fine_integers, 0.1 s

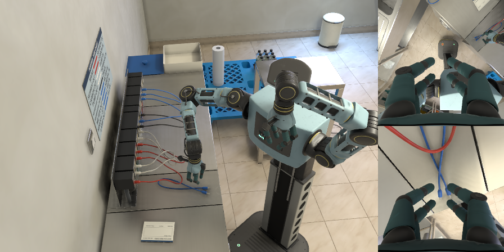R 342 -257 967, -1 0 -100, -92 -40 1, 23, tips 19 -19 131, 19 19 131, -19 19 131, -19 -19 131. L 317 156 1500, 0 0 -100, 0 -100 0, 22, tips 19 19 131, 19 -19 131, -19 -19 131, -19 19 132. Base. Camera 1054 618 2325, -46 -59 -67, -75 66 -6
34237,-25655,96734,26236,-17191,-48,2256,1885,-1947,13070,1857,1930,13105,-1857,1934,13091,-1857,-1882,13081,31692,15580,149997,31410,45,-32,2156,1860,1881,13109,1857,-1895,13111,-1857,-1942,13133,-1857,1936,13151,0,0,0

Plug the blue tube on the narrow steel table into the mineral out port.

34113,-23523,94145,27145,-15793,71,2236,1886,-1950,13068,1857,1961,13123,-1857,1904,13082,-1857,-1874,13085,31701,15610,149986,31398,44,-21,2198,1860,1921,13160,1857,-1946,13124,-1857,-1938,13137,-1857,1932,13155,4,6,0
